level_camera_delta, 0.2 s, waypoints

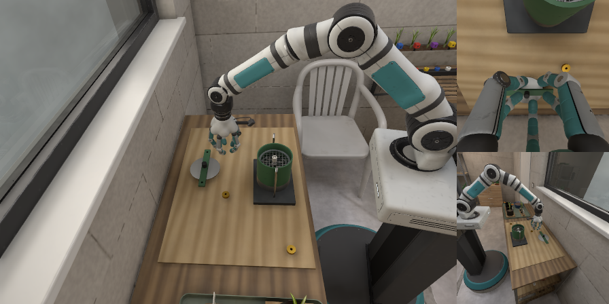R -56 732 767, 0 100 0, -85 0 -53, 38, tips 0 -27 147, 26 -9 146, 16 21 146, -16 21 147, -26 -8 147. Base. Camera 903, -5 70 71, 100 6 0

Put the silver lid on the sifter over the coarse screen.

R460520510501499500501t500500500i501500500m500500500r500500500l500500500 B500500500
